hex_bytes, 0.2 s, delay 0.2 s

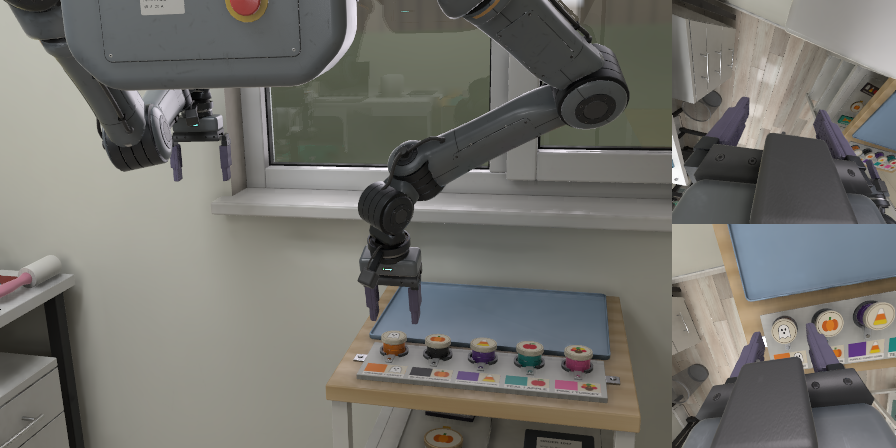R 82 503 1238, 7 96 27, 96 1 -27, 61. L -293 323 1591, 0 100 0, 99 0 -13, 94. Base. Camera 586, -1 27 96, 100 4 0

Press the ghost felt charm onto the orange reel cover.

7D28E374180369680A000800800800800800800000800800800
